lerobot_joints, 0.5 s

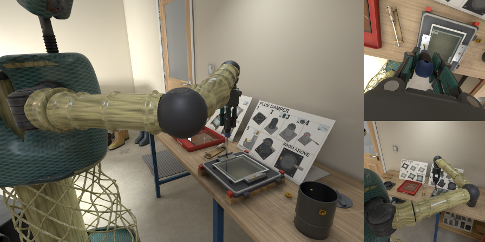R joints 92 30 94 97 -87 -95 47, 760 -29 240, -1 0 -100, 33 -94 0, 31. Torso joints 666. Base. Camera 518 -896 568, 3 94 -33, 100 -6 -6
{"j1.pos": 92.1, "j2.pos": 30.4, "j3.pos": 93.7, "j4.pos": 96.6, "j5.pos": -87.2, "j6.pos": -94.7, "j7.pos": 47.2, "grip.pos": 28, "t1.pos": 665.6, "forward.pos": 0.0, "left.pos": 0.0, "turn_left.pos": 0.0}

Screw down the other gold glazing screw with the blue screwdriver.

{"j1.pos": 92.1, "j2.pos": 30.2, "j3.pos": 94.2, "j4.pos": 96.7, "j5.pos": -87.3, "j6.pos": -95.1, "j7.pos": -12.5, "grip.pos": 19, "t1.pos": 661.4, "forward.pos": 0.0, "left.pos": 0.0, "turn_left.pos": 0.0}
